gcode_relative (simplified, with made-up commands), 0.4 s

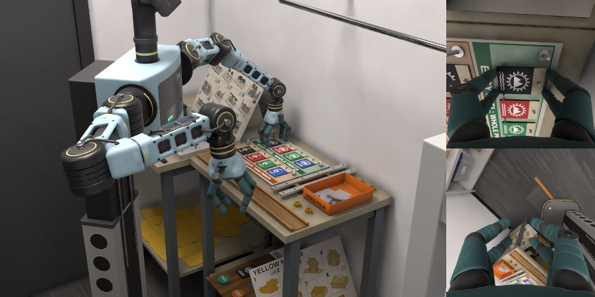R 364 -298 288, 17 0 -98, -98 0 -17, 30, tips 19 -23 131, 19 23 131, -19 23 131, -19 -23 131. L 309 649 15, 0 0 -100, 69 73 0, 76, tips 19 47 131, 19 -45 131, -19 -46 131, -19 46 131. Base. Camera 636 -1456 1018, -22 87 -44, 97 24 -2

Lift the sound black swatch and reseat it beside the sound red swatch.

T1 G91 G1 X-0.1 Y-0.4 Z-0.1 A0.0 B0.0 C0.0 S30.4
T2 G91 G1 X-0.2 Y-0.6 Z0.7 A0.0 B0.1 C-0.5 S60.8
T2 M100 (thumb) 0.0 -5.0 -0.1
T2 M100 (index) 0.0 10.4 0.0
T2 M100 (middle) 0.0 10.9 0.0
T2 M100 (ring) 0.0 -10.1 0.0
